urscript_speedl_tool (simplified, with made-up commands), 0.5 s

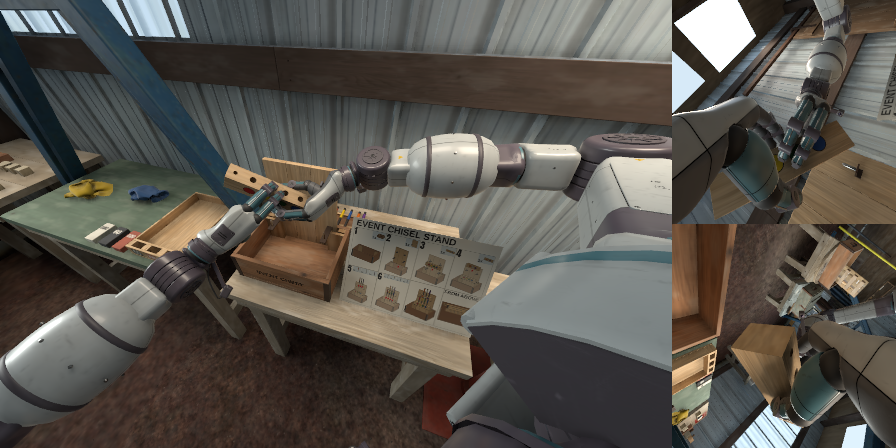R -145 363 484, -93 5 36, -32 39 -87, 35, tips 21 31 153, 30 86 154, 6 86 155. L -177 366 454, 31 17 93, -63 78 7, 74, tips 21 -11 153, 30 -105 155, 6 -106 154. Base. Head -32 44. Camera 735, 0 69 72, 100 0 0

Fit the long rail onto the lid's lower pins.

right: speedl(in_tool([0.000, 0.000, 0.000, 0.00, 0.00, 0.00]), a=5)
right: rq_move(212)
right: set_thumb([0.000, 0.000, 0.000])
right: set_index([0.000, 0.000, 0.000])
right: set_middle([0.000, 0.000, 0.000])
left: speedl(in_tool([-0.010, -0.014, 0.032, 0.00, 0.00, 0.00]), a=5)
left: rq_move(96)
left: set_thumb([0.000, 0.000, 0.000])
left: set_index([0.000, 0.000, 0.000])
left: set_middle([0.000, 0.000, 0.000])
set_base([0.000, 0.000, 0.000])
set_head([0.00, 0.00])
